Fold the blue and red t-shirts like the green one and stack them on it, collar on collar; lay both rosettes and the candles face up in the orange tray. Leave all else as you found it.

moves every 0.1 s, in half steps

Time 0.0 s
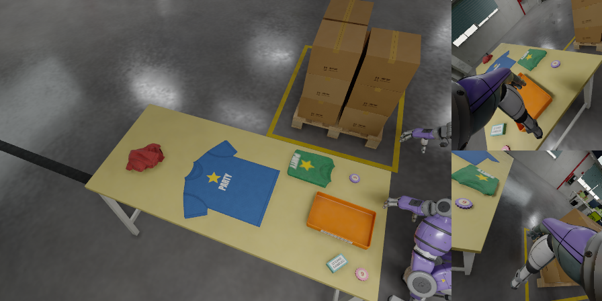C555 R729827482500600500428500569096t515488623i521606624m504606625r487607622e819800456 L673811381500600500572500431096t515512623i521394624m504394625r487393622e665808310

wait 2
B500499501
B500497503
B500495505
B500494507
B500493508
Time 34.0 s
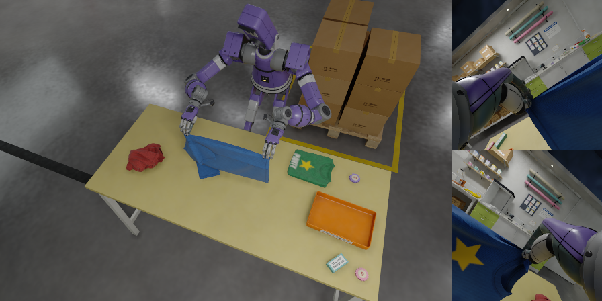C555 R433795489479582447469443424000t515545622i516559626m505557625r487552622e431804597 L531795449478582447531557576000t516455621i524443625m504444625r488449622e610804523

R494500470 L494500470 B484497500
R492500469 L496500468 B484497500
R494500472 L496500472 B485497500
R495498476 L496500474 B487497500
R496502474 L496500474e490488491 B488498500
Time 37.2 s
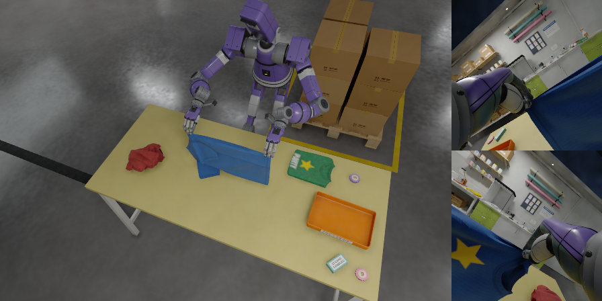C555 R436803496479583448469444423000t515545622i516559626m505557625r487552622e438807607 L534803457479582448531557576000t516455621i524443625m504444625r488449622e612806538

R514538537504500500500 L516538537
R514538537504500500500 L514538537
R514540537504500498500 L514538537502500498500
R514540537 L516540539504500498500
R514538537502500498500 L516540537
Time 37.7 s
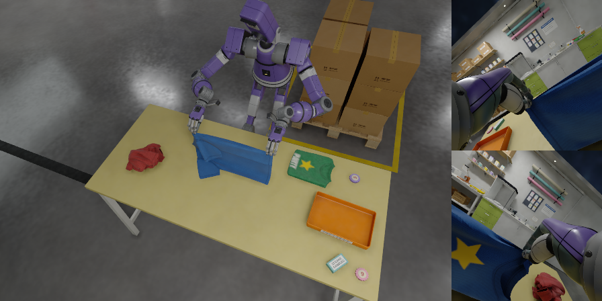C555 R440813506480584450469446422000t515545622i516559626m505557625r487552622e437813617 L538813467480584450532554578000t516455621i524443625m504444625r488449622e619811544

R516538539504500498500 L516540537504500498500e529510524
R514538539e496508540 L516538537e529506524
R514540539e496506540 L516540539504500498500
R516540537504500498500e498508540 L514540539
R516540539 L514540539504500498500
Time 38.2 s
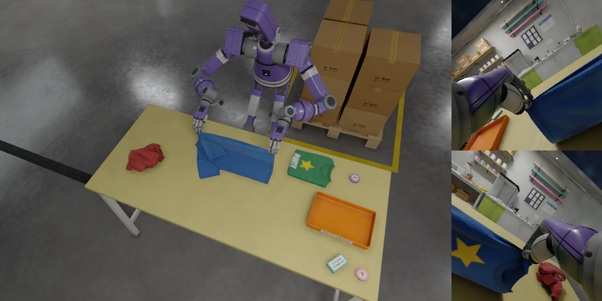C555 R444823516481586452468448421000t515545622i516559626m505557625r487552622e437816628 L542823477481585452532552579000t516455621i524443625m504444625r488449622e626814551

R514538539504500498500 L516538537
R514540537 L516538537504500498500
R516538537504500500500 L514538539
R514538537504500500500 L514538537
R514538539504500498500 L516540537504500498500
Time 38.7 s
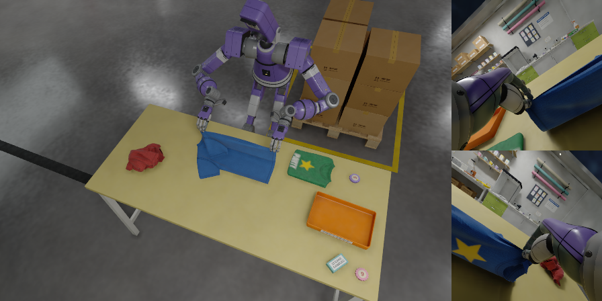C555 R448833526481587455468451419000t515545622i516559626m505557625r487552622e438818638 L546833487481587454532550580000t516455621i524443625m504444625r488449622e632816559

R514538539 L516540539
R514538539502500498500 L516538539504500498500
R516540539504500498500 L514540539504500498500e521500525
R516540537504500498500 L514538537504500498500e519498523
R516538537504500498500 L514540539504500498500e519502525
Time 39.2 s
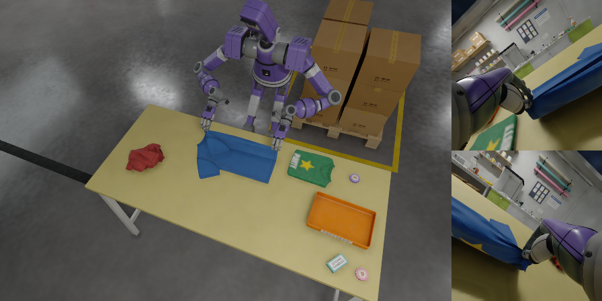C555 R452844537483589457467454418000t515545622i516559626m505557625r487552622e440820648 L550844497483589457533546582000t516454621i524443625m504444625r488449622e637817566

R514538539504500498500 L516538539504500498500
R514540539504500498500 L516540539504500498500
R514538539504500498500e506496532 L516538539504500498500
R514538537504500500500e504494530 L514538537
R512530531504500500500e507498524 L512530529502500498500
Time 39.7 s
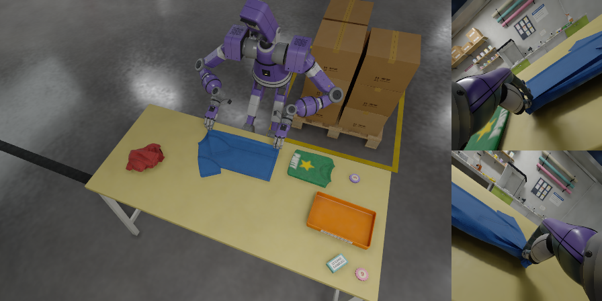C555 R456854547484590460467457416000t515545623i516559626m505557625r487552622e442819657 L554854507484590460534543584000t516454621i524443625m504444625r488449622e642817574

R509524525e507500518 L509524523
R505512512 L505512512
L502504504502500500500
hold
hold
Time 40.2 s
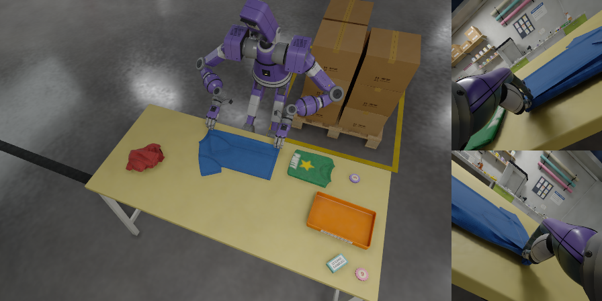C555 R457857550484591461467458416000t515545623i516559626m505557625r487552622e443819659 L556857511484591461534542584000t516454621i524443625m504444625r488449622e643817576

hold
Rt504524487 Lt503479489i496517493
Rt502514494i503483494m500494498r500502500 Lt501488495i496512496m500506498r500498500
Rt501498500i504493497m500500499r500506500 Lt500503501i497502499m499500500r500494500
R500500502t500490502i503500499m500502500r500507500 L500500502t499510503i498498500m500497501r500492500
Rt499489502i503501499 Lt500511502m500497500
Rt499491501 Lt500509502i499498500
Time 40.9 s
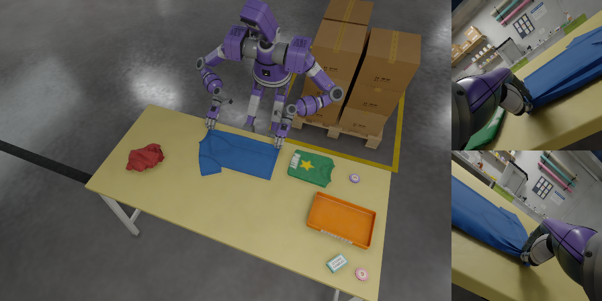C555 R457857550484591461467458416006t515537624i520558625m504559625r487559621e443819659 L556857511484591461534542584007t515463624i521442625m504441625r488441622e643817576

Rt499497500 Lt500503501
hold
Rt500499500i500503500m500503500r500503500 Lt500501500i500498500m500498500r500498500
hold
R500500502 L502500502
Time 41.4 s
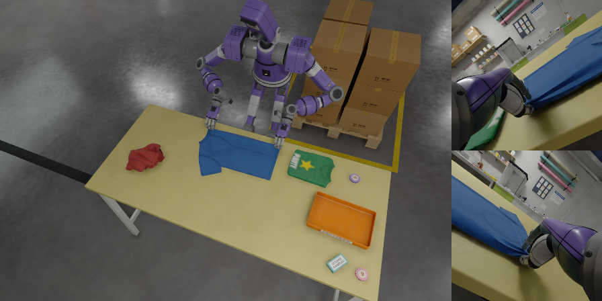C555 R457857550484591461467458416014t515532624i521562625m504562625r487562621e443819659 L556857511484591461534542584014t515468625i521439625m504439625r488439622e643817576

hold
Rt500497500i500502500m500502500r500503500 Lt500503499i500497500m500497500r500497500
R500498500
Lt500502500
hold
R502500500t500497500i500503500m500503500r501502500 Lt500502500i500497500m500497500r500497500
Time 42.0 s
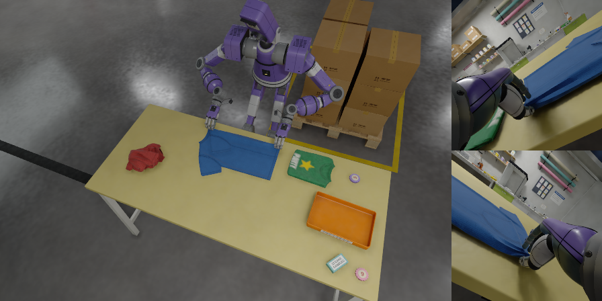C555 R457857550484591461467458416019t515529624i521564625m504564625r487565622e442819660 L556857511484591461534542584019t515471624i521436625m504436625r488436622e643817576

R502500502 L500500502t500502500
Rr500502500 Lm500498500
hold
Rt500498500i500502500m500503500r500503500 Lt500503500i500498500m500498500r500498500
hold
L500498502
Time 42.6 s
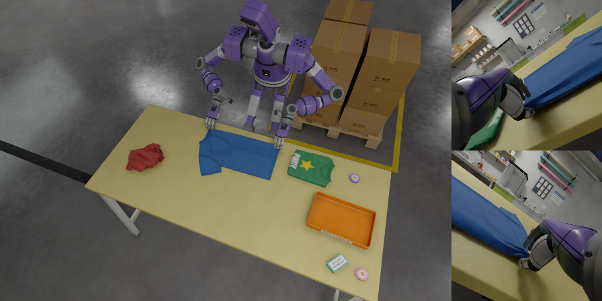C555 R457857551484591461467458416028t514526624i521568625m504569625r488569622e443819660 L556857511484591461534542584027t515474624i521432625m504432625r488431622e643817577

hold
R500500502t501497500i500503500m500502500r500502500 Lt501503500i500497500m500497500r500497500
hold
Rr500502500
Rt500499500 Lt500501500
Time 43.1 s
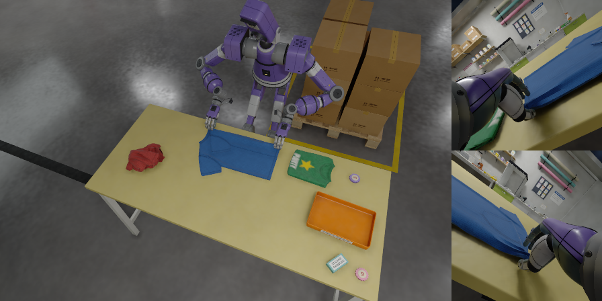C555 R457857551484591461467458416033t515523624i521571625m504571625r488572622e442819660 L556857512484591461534542584034t515478624i521429625m504429625r488428622e643817577

R500494500502500498500t500498500i500501500m500501500r500502500 L502496500t500501500i500499500m500499500r500499500
R500482502506500496500r500501500 L504484502506500496500
R498468504512500495500t500497500i500503500m500503500r500503500 L506468502512500495500t500503500i500497500m500497500r500497500
R496452504520500493500r500502500 L506452498518500493500
R492442500525500491500 L506442494525500491500
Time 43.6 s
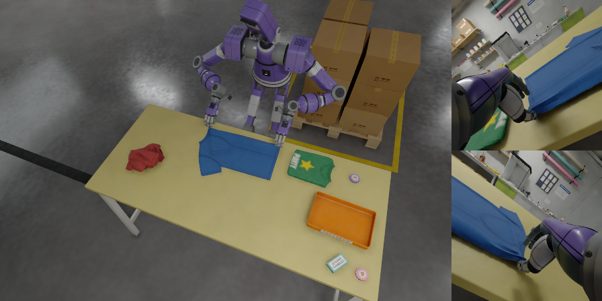C555 R457849552488595471465468412039t515520624i521574625m504574625r488575622e438815657 L557849512488595470535532588039t515480624i521426625m504426625r488425622e644813572

R490436495525500489500 L505436490527500490500
R488438491525500489500 L503438486525500489500
R485442483525500491500 L499440478523500489500
R481444475523500491500 L496444470523500491500
R480450467521500491500 L490450463520500493500
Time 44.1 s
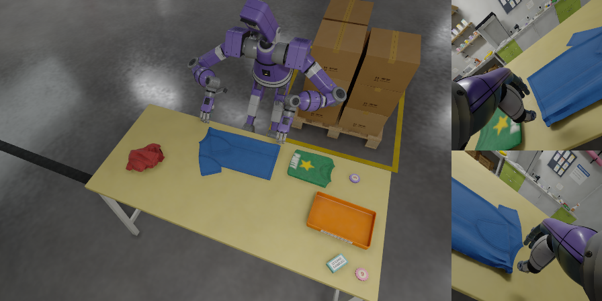C555 R453834549496600491463491408040t515520624i521574625m504574625r488575622e431809643 L557834507496600491537510592040t515481624i521426625m504425625r488425622e640807558

R478454461519500491500 L488454459518500493500
R476458457516500493500 L487458455516500493500
R477462455514500495500 L485462453514500495500
R477466451512500495500 L483466453512500495500
R477472453510500497500 L485470453510500495500
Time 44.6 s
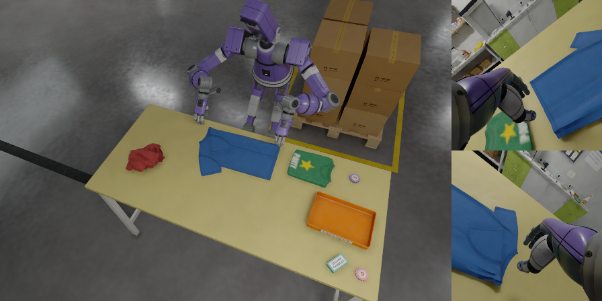C555 R447824537503600506463506407040t515520624i521574625m504574625r488575622e431806623 L554824496502600505537495593040t515481624i521426625m504425625r488425622e627805545

R480480463506500498500 L486480461508500496500
R487488475504500498500 L491488475
R495494490 L497494488
L500498496500500500500
R500500500 L500500500
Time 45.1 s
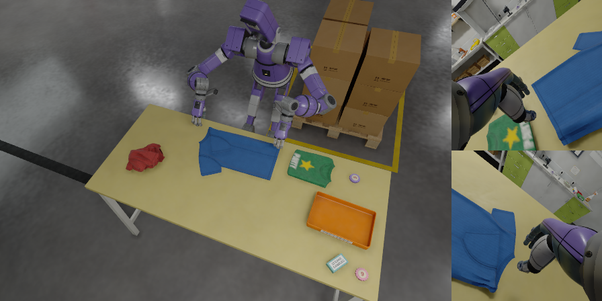C555 R445821533504600508463509407040t515520624i521574625m504574625r488575622e432804616 L552822491503600508537491592040t515481624i521426625m504425625r488425622e621803541

hold
B503501500
B513506500
B526513500
B535518500
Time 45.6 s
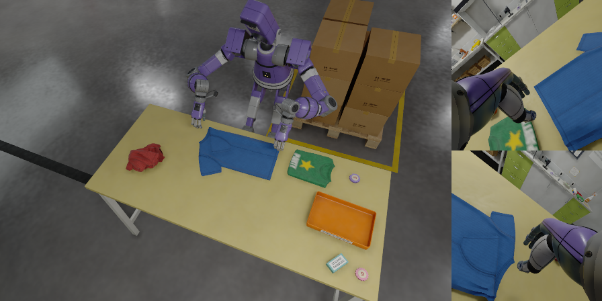C555 R446821526503600508463509407040t515520624i521574625m504574625r488575622e433804611 L553821484503600508537492592040t515481624i521426625m504425625r488425622e621803535

B535518500
B525512500
hold
hold
hold
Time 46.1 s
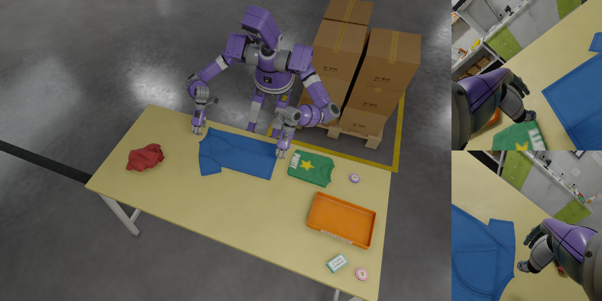C555 R446821516503600508463509408040t515520624i521574625m504574625r488575622e434804599 L553821475503600508537491592040t515481624i521426625m504425625r488425622e622803524

hold
hold
hold
hold
hold
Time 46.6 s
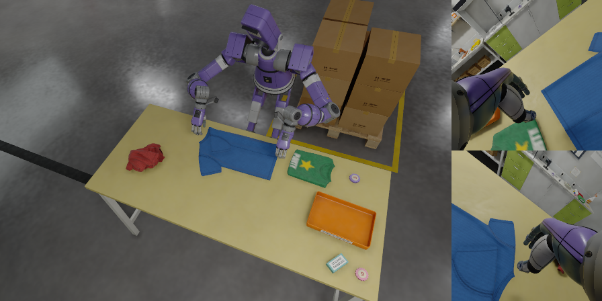C555 R446821516503600508463509408040t515520624i521574625m504574625r488575622e434804599 L553821475503600508537491592040t515481624i521426625m504425625r488425622e622803524

hold
R501504482 L492508494498500500500
R502508462498500502500 L483516489t500498500r500501500
R504516438494498502500 L471528482496500502500t500499500i500501500m500501500
R504524424492498504500 L463538478494498504500i501500500
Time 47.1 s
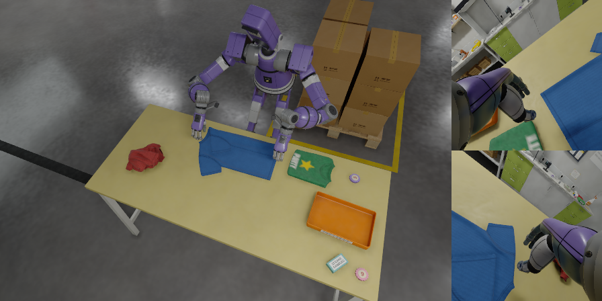C555 R447824507503600506464507407040t515520624i521574625m504574625r488575622e436805594 L549826472502600506537494593038t515480624i521426625m504426625r488426622e619805523

R505534418494500504500 L461546478494498504500i500501500m500501500r500501500
R505538420494500504500 L465546478494500502500
R507546422494500502500 L469548478494500502500t500495500i500503500m500501500
R506552426494500502500 L471552478494500502500t499500500i500501500
R508558428494500502500 L475556481t500501500
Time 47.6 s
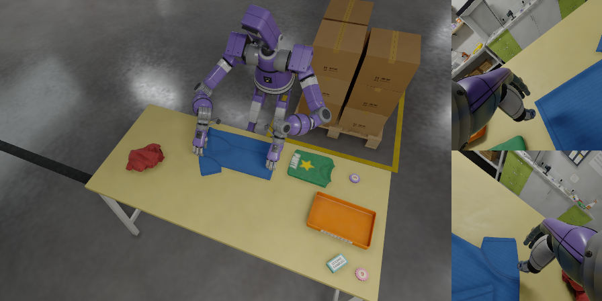C555 R448836486501600502464502407040t515519624i521574625m504574625r488575622e445807581 L540839466501600501537498593035t515478624i521428625m504427625r488427622e612811524

R508560434 L481558481496498502500t500502500
R507568442 L487558483
R507570450498500502500 L493556484498500502500
R506562464 L495548488
R505546476 L498534494
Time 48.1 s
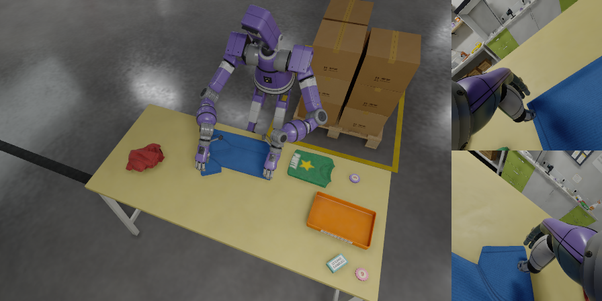C555 R450852473500600501464501407040t515520624i521574625m504574625r488575622e456809571 L538853461500600500536500593036t515479624i521428625m504427625r488427622e608816526

R503526488 L498518498
R500508496 L500506500
hold
hold
R500506500 L500504500
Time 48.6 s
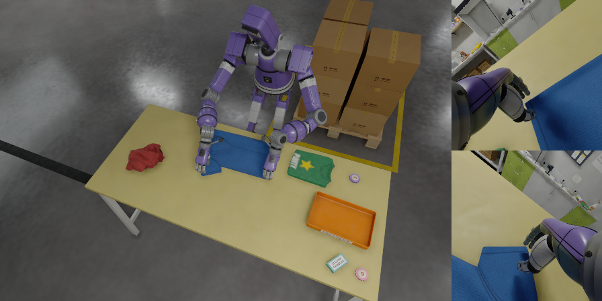C555 R450854472500600500464500407040t515519624i521574625m504574625r488575622e457809570 L538854461500600500536500593036t515479624i521428625m504427625r488427622e608816527

R500510502 L500510500
R502516502 L500516498
R500520502 L500520498
R502524502 L502522498
R502522502 L502522500
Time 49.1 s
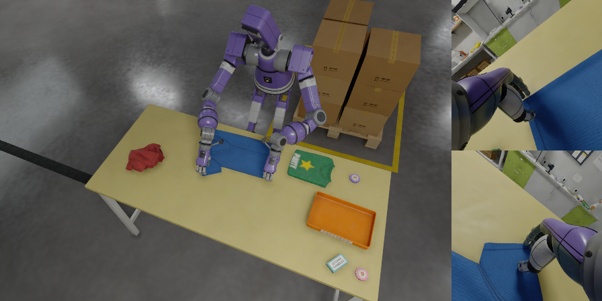C555 R450859473500600500464500407040t515519624i521574625m504574625r488575622e458811571 L538859461500600500536500593036t515479624i521428625m504427625r488427622e608818528

R502518502 L502518500
R500512500 L500514500
R500508500
Rt500502500i500498500m500498500r500498500 Lt500498500i500502500m500502500r500502500
R500506502t500505500i500499500m500499500r500495500 L502504500t501493499i500504499r500506500
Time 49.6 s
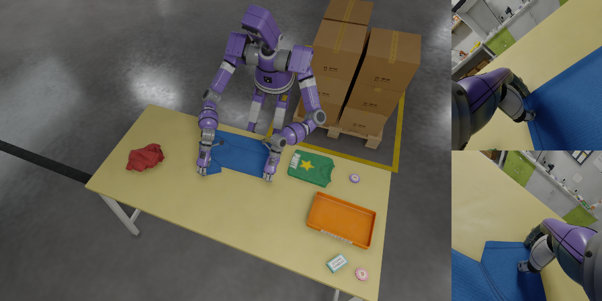C555 R451860473500600500464500407038t515520624i521573625m504573625r488574622e459812571 L538861461500600500536500593035t515479624i521429625m504428625r488428622e608819529

R500504504t501512498i499495499m500497499r500495500 Lt501485497i500508498m500504499r500506500
R500504506t502522494i499489498m500494498r500496500 L502504502t502476493i500513497m500507498r500505500
Rt503528491i499484497m500491498r500497500 Lt503474491i499514496m500508497r500503500
R502504504t502522492i500486497m500492498r500497500 L502500502i499511497m500507498r500503500
R502502504t501512496i500491498m500493499r500496500 Lt501491497m500505499r500504500
